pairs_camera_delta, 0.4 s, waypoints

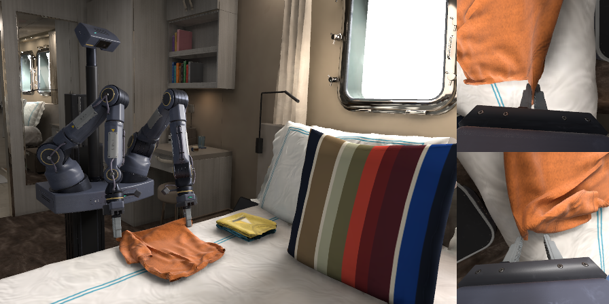R -419 310 1283, 12 98 -15, 43 -19 -88, 44. L -166 299 1410, 12 98 -16, -44 19 88, 5. Base. Camera 548, 3 -99 -15

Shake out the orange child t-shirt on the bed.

R: position x=+0 y=+2 z=+1 rotation rx=-0.1 ry=+0.0 rz=+0.0 grip=+5 | L: position x=+0 y=+0 z=+0 rotation rx=+0.0 ry=+0.1 rz=+0.1 grip=-4 | base forward=+0 left=+0 turn_left=+0.0
